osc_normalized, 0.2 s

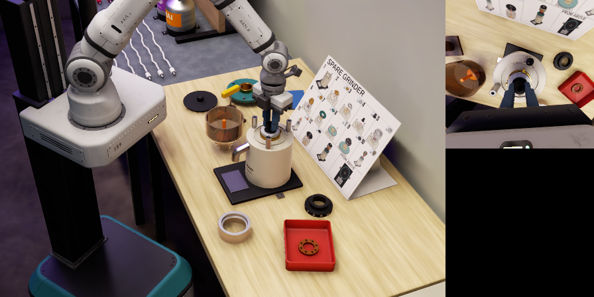R 486 261 204, 0 0 -100, 98 -20 0, 20. Base. Camera 1201 -1017 1343, -43 63 -64, 82 57 0

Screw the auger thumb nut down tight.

[0.000, 0.000, 0.000, 0.000, 0.000, -0.117, 0.99, 0.000, 0.000, 0.000]
